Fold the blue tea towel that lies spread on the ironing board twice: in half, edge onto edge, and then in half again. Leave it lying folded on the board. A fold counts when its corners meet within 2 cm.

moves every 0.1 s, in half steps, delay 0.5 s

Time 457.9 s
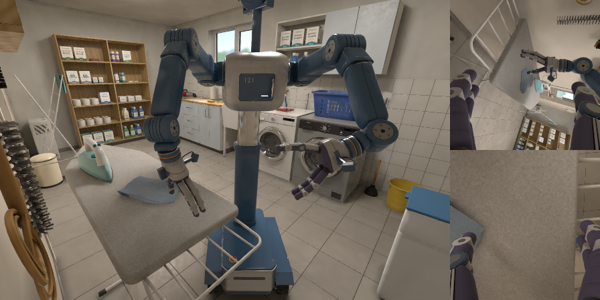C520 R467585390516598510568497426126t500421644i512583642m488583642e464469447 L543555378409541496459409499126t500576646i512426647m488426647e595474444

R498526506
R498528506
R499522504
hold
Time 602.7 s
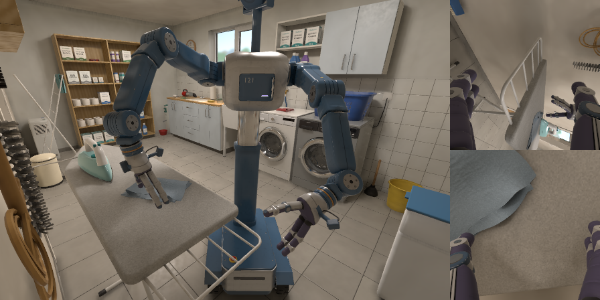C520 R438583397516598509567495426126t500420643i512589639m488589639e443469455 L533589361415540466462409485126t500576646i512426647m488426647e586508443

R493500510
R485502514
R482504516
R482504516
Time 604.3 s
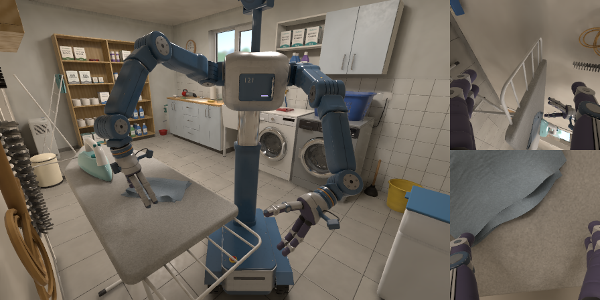C520 R428587402516598510568496426126t500420643i512589639m488589639e437472457 L533590361415540466462409485126t500576646i512426647m488426647e586508443

R489506509
R489504509
R489502509
R489502509
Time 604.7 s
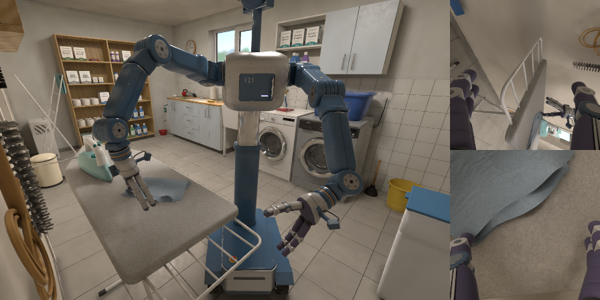C520 R426590402516598510568496426126t500420643i512589639m488589639e436475457 L533590361415540466462409485126t500576646i512426647m488426647e586508443

R489500509
R488498511
R488496511
R488494511
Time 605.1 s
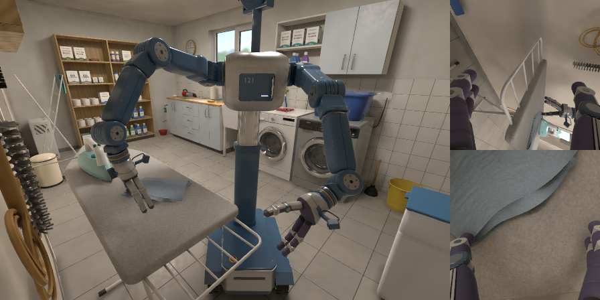C520 R425591402516598510568496426126t500420643i512589639m488589639e436477457 L533590361415540466462409485126t500576646i512426647m488426647e586508443

R489494509
R489496509
R492496509
hold
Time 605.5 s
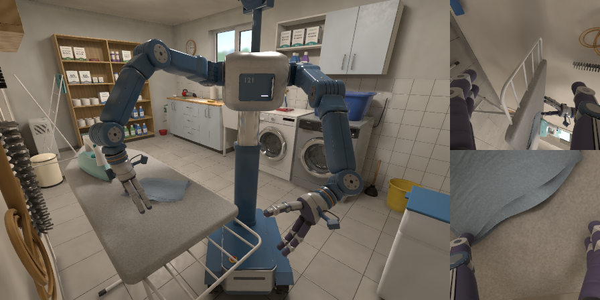C520 R423592403516598510567496426126t500420643i512589639m488589639e435478457 L533590361415540466462409485126t500576646i512426647m488426647e586508443

hold
hold
R499484509
R499470509
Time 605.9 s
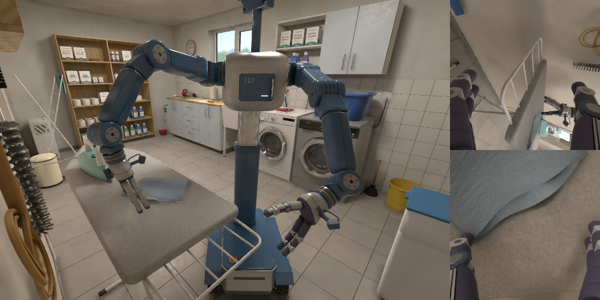C520 R421592403516598510568496426126t500420643i512589639m488589639e434478457 L533590361415540466462409485126t500576646i512426647m488426647e586508443

R499462509
R496462509
R495464511
R495466511
R496476509
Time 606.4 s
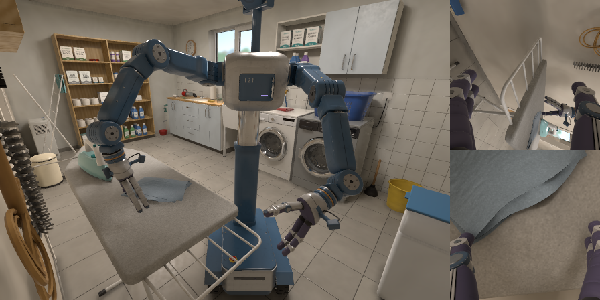C520 R421590403516598509568496426126t500420643i512589639m488589639e434476458 L533590361415540466462409485126t500576646i512426647m488426647e586508443

hold
hold
hold
Rt500498499i500494503m500494503
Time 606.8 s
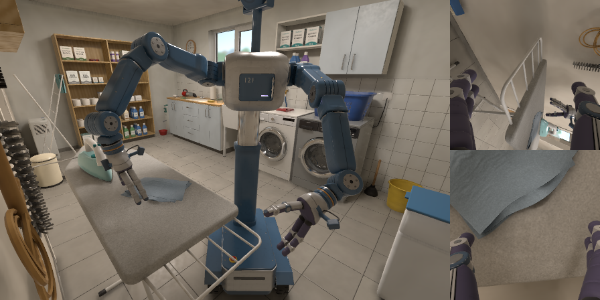C520 R421583403516598509568496426126t500420643i512589639m488589639e433471460 L533590361415540466463409485126t500576646i512426647m488426647e586508443

Ri500487506m500488506
Rt500501500i500484507m500485507
Rt500514506i500482507m500482507
Rt500515507i500482506m500482506
Rt500514506i500482505m500483505
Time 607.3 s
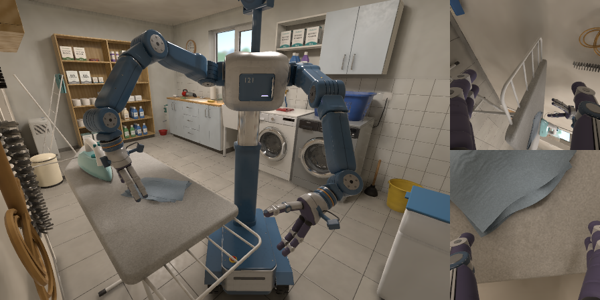C520 R421582403516598510568496426126t500420643i512589639m488588639e432471461 L533590361415540466462409485126t500576646i512426647m488426647e586508443

Rt500508503i500486503m500486503
Rt500505501i500489501m500490501
Rt500505501i500492500m500492500
Rt500506501i500493500m500493500
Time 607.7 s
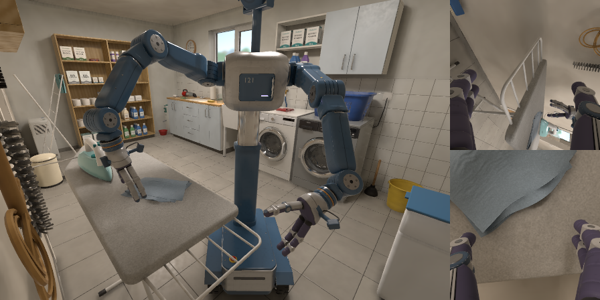C520 R421582403516598510568496426124t500428647i512569647m488569648e433471461 L533590361415540466462409485126t500576646i512426647m488426647e586508443

Rt500507501i500493499m500493499
Rt500507501i500494499m500494499
R495496511502498501500t500507500i500494499m500494499
R489496519500486500500t500507500i500494499m500494499
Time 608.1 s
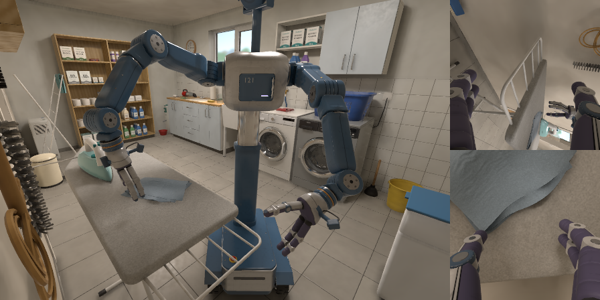C520 R421582403516598510568496426100t500437650i512553650m488554650e433471461 L533590361415540466462409485126t500576646i512426647m488426647e586508443

R484494528500474500500t500507499i500494498m500494498
R479494531500466500500t500508499i500495498m500494498
R479494531500464500500t500509499i500496498m500495498
R480494533500464500500t500510498
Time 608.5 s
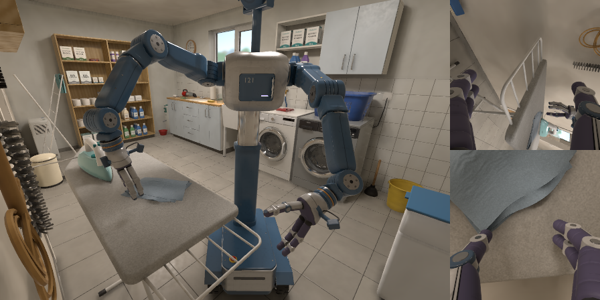C520 R421582403516598510568496427084t500445651i512546649m488547649e433471461 L533590361415540466462409485126t500576646i512426647m488426647e586508443

R480494533500464500500t500510498
R479494534500464500500t500509497
R479494534500464500500t500508497
R481494535500464500500
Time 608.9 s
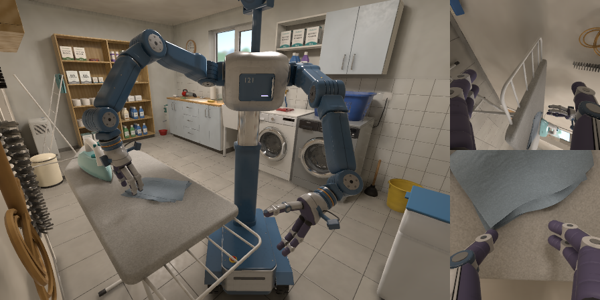C520 R418582407515598513583495444068t500455650i512539647m488539647e430470462 L533590361415540466462409485126t500576646i512426647m488426647e586508443

R482496534501466498500
R481494531502468501500
R483494529502472501500
R488494521502484501500
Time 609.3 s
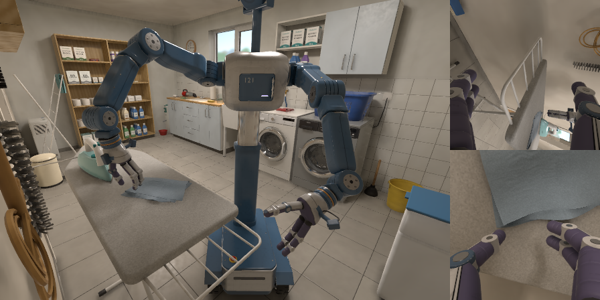C520 R415581412512598515594494468055t500466647i512538646m488538647e427469465 L533590361415540466463409485126t500576646i512426647m488426647e586508443

hold
hold
hold
R497508512500500500500
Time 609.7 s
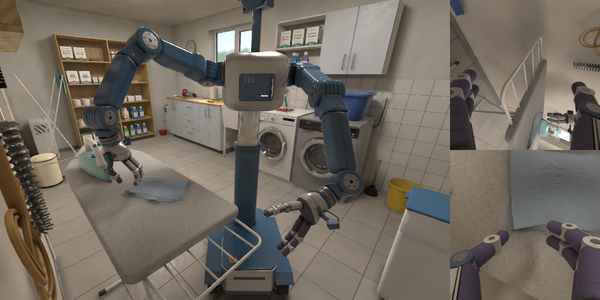C520 R411581417509598518599493491052t500469646i512538646m488538647e425468468 L533590361415540466463409485126t500576646i512426647m488426647e586508443

R495522514
R494526513
R495522511
R498518511
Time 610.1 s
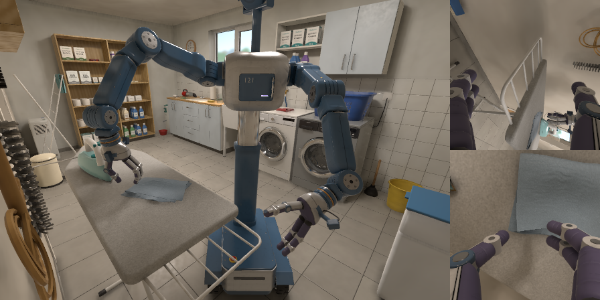C520 R411581417508598518600493494052t500469646i512538646m488538647e425468468 L533590361415540466462409485126t500576646i512426647m488426647e586508443

R498514511
R496512509
R496510509
hold
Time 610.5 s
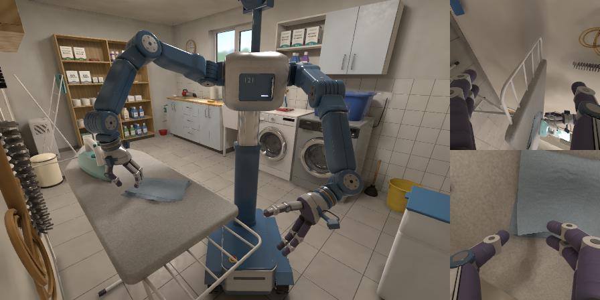C520 R410587418509598518600492494052t500469646i512538646m488538647e425471466 L533590361415540466462409485126t500576646i512426647m488426647e586508443

hold
hold
hold
hold
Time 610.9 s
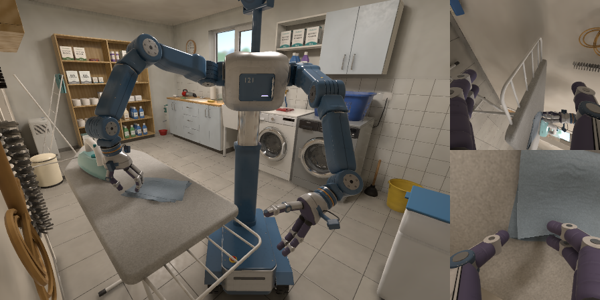C520 R411590418509598518600492494052t500469646i512538646m488538647e426474465 L533590361415540466462409485126t500576646i512426647m488426647e586508443

R495500511
R495502514
R495500514
hold
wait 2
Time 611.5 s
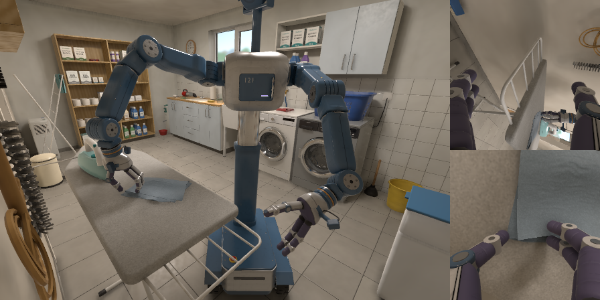C520 R411591418509598518600492494052t500469646i512538646m488538647e426474465 L533590361415540466463409485126t500576646i512426647m488426647e586508443

Rt500514500i500489501m500488501
Rm500489501
Rt500513500i500489501m500489501
Ri500488499m500488499
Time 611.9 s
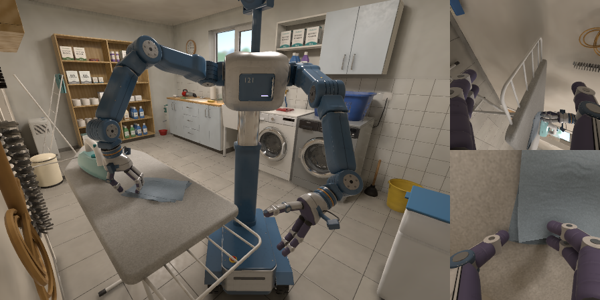C520 R410592418509598518600492494052t500469646i512538646m488538647e426475465 L533590361415540466462409485126t500576646i512426647m488426647e586508443

Ri500490499m500490499
Ri500492499
hold
hold
hold
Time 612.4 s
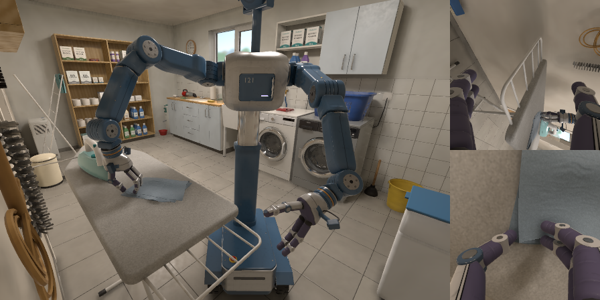C520 R410592418509598518600492494028t500483646i512527647m488527648e426475465 L533590361415540466462409485126t500576646i512426647m488426647e586508443

Rt500505500i500490500m500490500
hold
Ri500490499m500490499
Ri500494499m500493499
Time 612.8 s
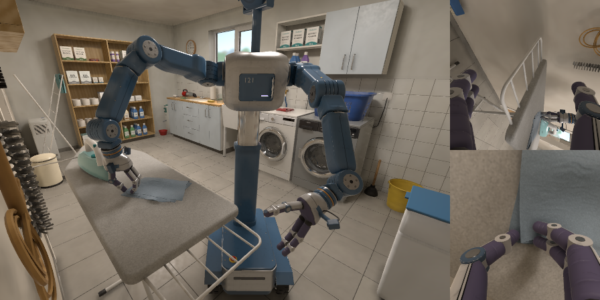C520 R410592418509598518600492494018t500484646i512518646m488519647e426475465 L533590361415540466462409485126t500576646i512426647m488426647e586508443

Rm500495498
hold
hold
hold
hold
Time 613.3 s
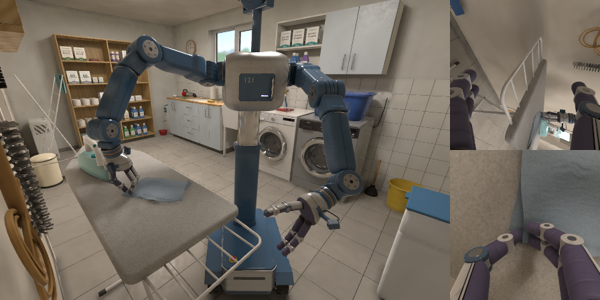C520 R410592418509598518600492494005t500487647i512508646m488509646e426474465 L533590361415540466463409485126t500576646i512426647m488426647e586508443

Rt500510496i500493495m500491495
hold
Ri500494496
R496498509t500508497
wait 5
R492496512
R487496513
R484496513
R485496514
R488496514
hold
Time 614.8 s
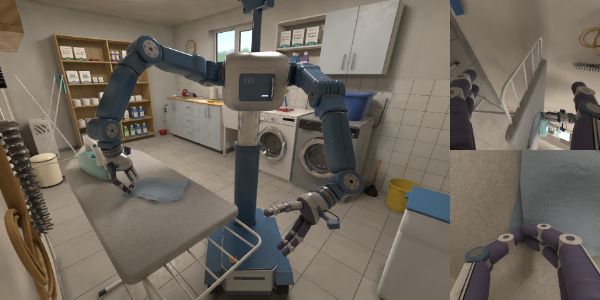C520 R410591418509598518600492494001t500488646i512505643m488508645e426475465 L533590361415540466463409485126t500576646i512426647m488426647e586508443

hold
hold
hold
Rt500495499i500508503m500508502
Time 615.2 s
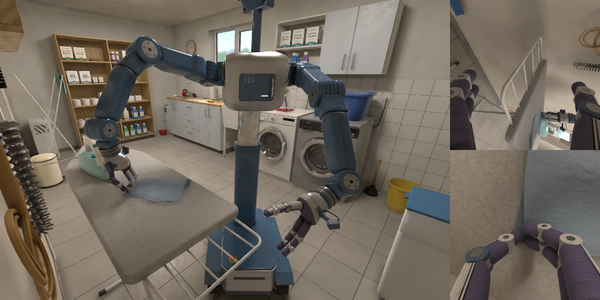C520 R408591419509598518600492494001t500488646i512505643m488508645e424475466 L533590361415540466463409485126t500576646i512426647m488426647e586508443

Rt500488500i500513503m500510502
Rt500487500
Rt500485501
Rt500484500
Rt500485499
Rt500490499
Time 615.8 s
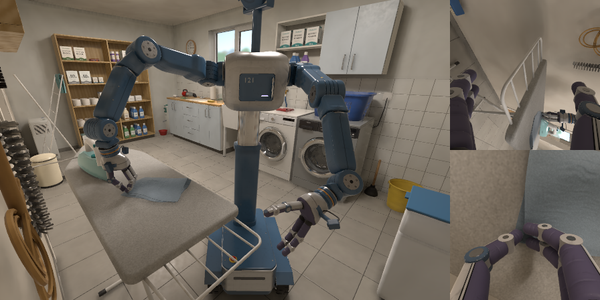C520 R408592419509598518600492494009t500485645i512510645m488512646e424475466 L533590361415540466463409485126t500576646i512426647m488426647e586508443

hold
Rt500498500
hold
hold
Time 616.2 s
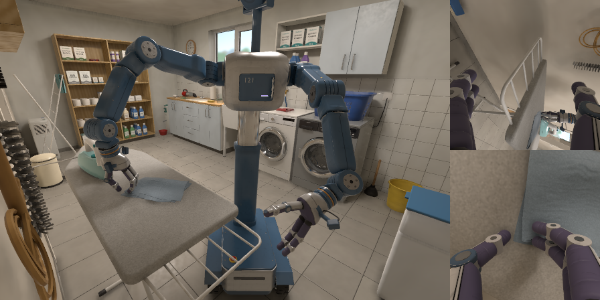C520 R408592419509598518600492494034t500466646i512518646m488517647e424475466 L533590361415540466463409485126t500576646i512426647m488426647e586508443

R498480511
R498466511
R498460511
R497460512
R497460512
R498462511
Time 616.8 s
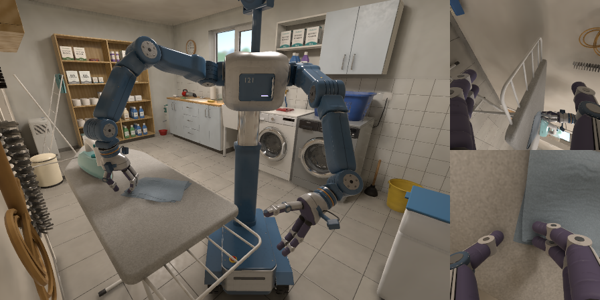C520 R408591419509598518600492494039t500461645i512518646m488517647e424474466 L533590361415540466462409485126t500576646i512426647m488426647e586508443

R498474511
hold
hold
hold
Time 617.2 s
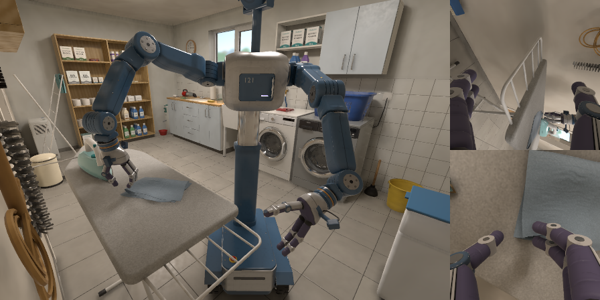C520 R408584419509598518600492494039t500461645i512518646m488517647e423470470 L533590361415540466463409485126t500576646i512426647m488426647e586508443

hold
Rt500490500i500511500m500510500
Rt500488501i500515502m500514502
Rt500492502i500517503m500517503
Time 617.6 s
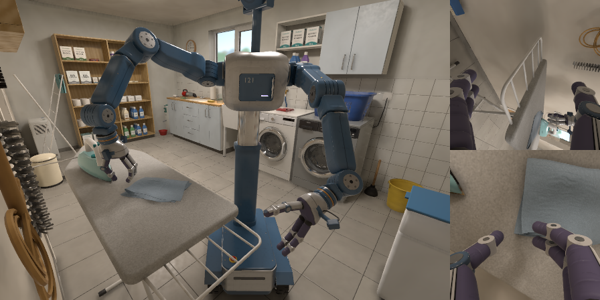C520 R408581419509598518600492494039t500461645i512518646m488517647e422468471 L533590361415540466462409485126t500576646i512426647m488426647e586508443

Rt500495502i500518502m500518502
Rt500495502i500518501m500518501
Rt500494501i500518500m500518500
Rt500493500i500518498m500518498
Rt500492500i500518498m500518498
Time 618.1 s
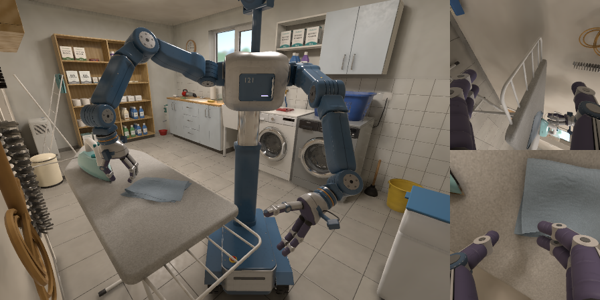C520 R408581419509598518600492494062t500451646i512531648m488529648e422468471 L533590361415540466462409485126t500576646i512426647m488426647e586508443

Rt500493500i500518497m500518497
Rt500493500i500517496m500517496
Rt500493500i500514496m500515496
Rt500493499i500512496m500512496
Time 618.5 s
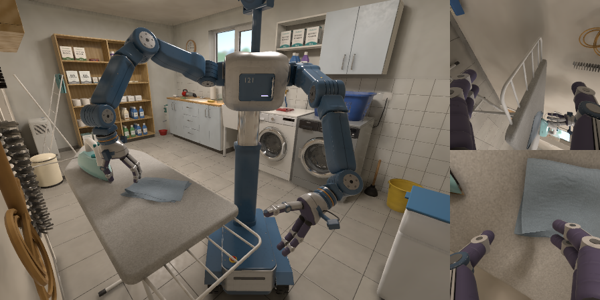C520 R408581419509598518600492494088t500445648i512551649m488550649e422468471 L533590361415540466462409485126t500576646i512426647m488426647e586508443

R496494509502504501500t500493498i500509497m500509497
R504494501501514503500t500492498i500507498m500507498
R514496493501524503500t500493498i500506498m500505499
R520496489501530503500t500492498i500506498m500505499
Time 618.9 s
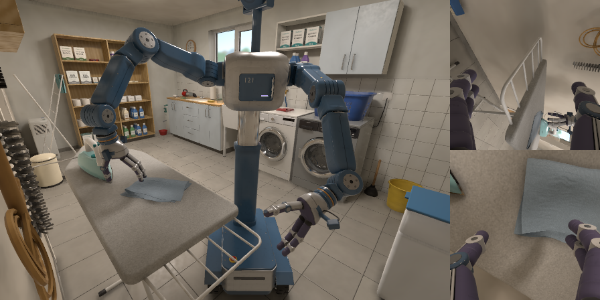C520 R408581419509598518600492494117t500436648i512571645m488570645e422468471 L533590361415540466462409485126t500576646i512426647m488426647e586508443

R518494488501532503500t500493497i500506498m500505498
R518494488501532503500i500506498m500506498
R518496488502532501500i500504498m500506497
R518496488502530501500
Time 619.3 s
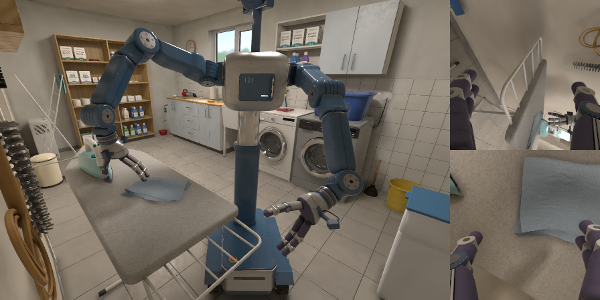C520 R410581418509598518599493486126t500427646i512582642m488581642e423468469 L533590361415540466462409485126t500576646i512426647m488426647e586508443

R518496488499530502500t500499500
R519496486499530502500
R518496488501530503500
R518496488501532503500
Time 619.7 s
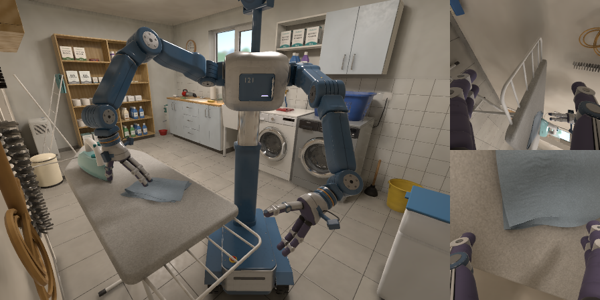C520 R414581413512598516593494464126t500421643i512589640m488588640e427468466 L533590361415540466462409485126t500576646i512426647m488426647e586508443

R518496488501532503500
R516498487501530503500
R516504487501528503500
R511516495500520500500
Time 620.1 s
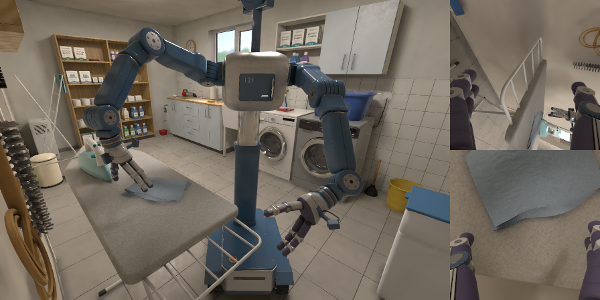C520 R418581408514598513584495446126t500419643i512589639m488589639e430469463 L533590361415540466462409485126t500576646i512426647m488426647e586508443

R503526502500512500500
R498528506
R497524508
R496514509
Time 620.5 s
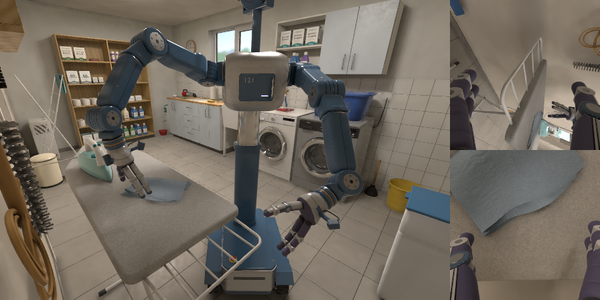C520 R423581404515598511571497429126t500420643i512589639m488589639e433469461 L533590361415540466462409485126t500576646i512426647m488426647e586508443

R496502509
hold
hold
R494502508
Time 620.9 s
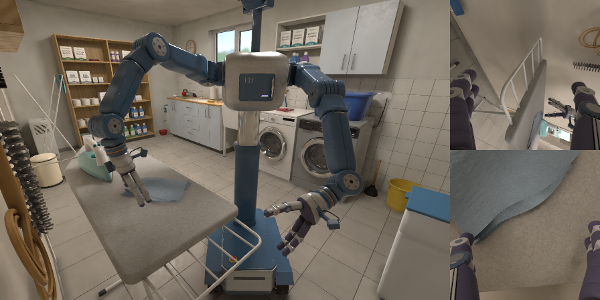C520 R424588403516598510567497426126t500420643i512589639m488589639e434474458 L533590361415540466462409485126t500576646i512426647m488426647e586508443

R490508508
R487512508
R489512509
R489514509
R490512508
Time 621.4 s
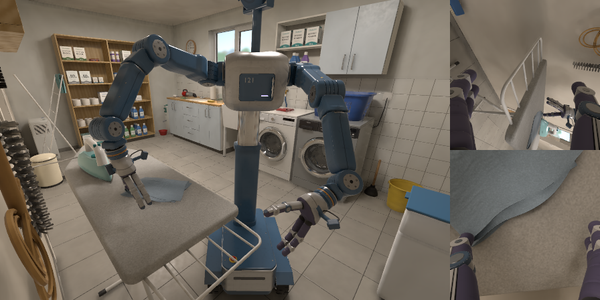C520 R424588403516598510567496426126t500420643i512589639m488589639e434474458 L533590361415540466463409485126t500576646i512426647m488426647e586508443

hold
hold
R496496509
R496498509
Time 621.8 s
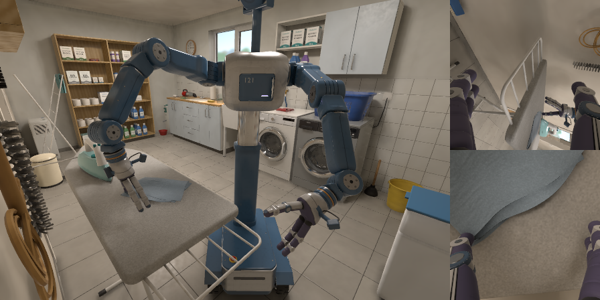C520 R422592403516598510567496426126t500420643i512589639m488589639e434478457 L533590361415540466462409485126t500576646i512426647m488426647e586508443

hold
hold
hold
R493496507
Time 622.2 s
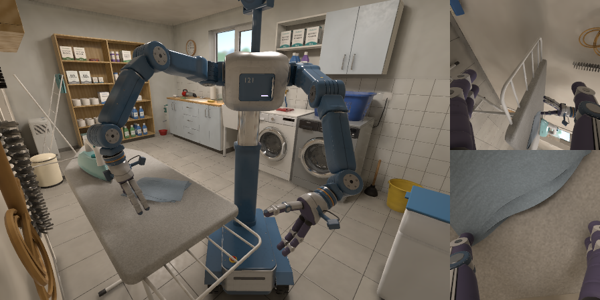C520 R421593403516598510567497426126t500419643i512589639m488589639e435479457 L533590361415540466463409485126t500576646i512426647m488426647e586508443

R490492508
R492490509
R494486508
R497484508
R497482508
R498484511
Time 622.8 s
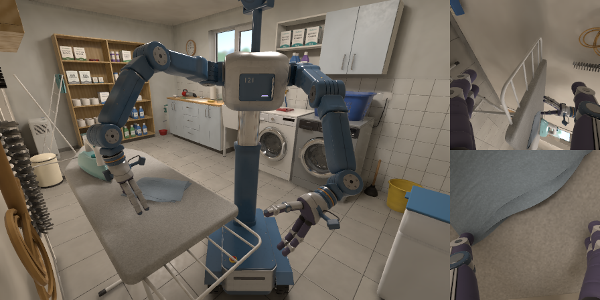C520 R420593403516598510567497426126t500419643i512589639m488589639e434479457 L533590361415540466463409485126t500576646i512426647m488426647e586508443

R496484509
R496486509
R497486508
R499488509
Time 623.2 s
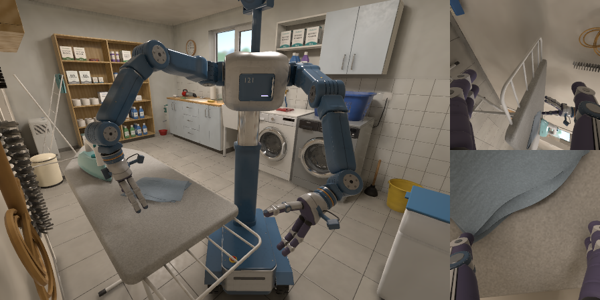C520 R420591403516598510567496426126t500419643i512589639m488589639e434478457 L533590361415540466463409485126t500576646i512426647m488426647e586508443

hold
hold
hold
R489484502
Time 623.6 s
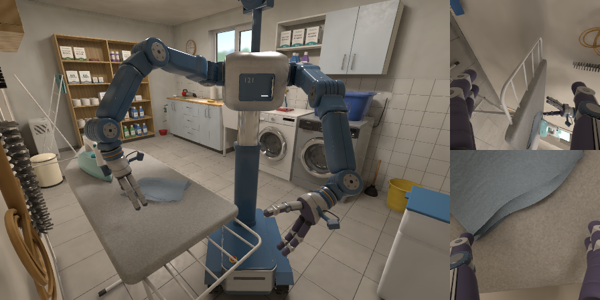C520 R420589403516598510567496426126t500419643i512589639m488589639e433476458 L533590361415540466462409485126t500576646i512426647m488426647e586508443

R483470496
R480462494
R480462494
R480462494
R482464495
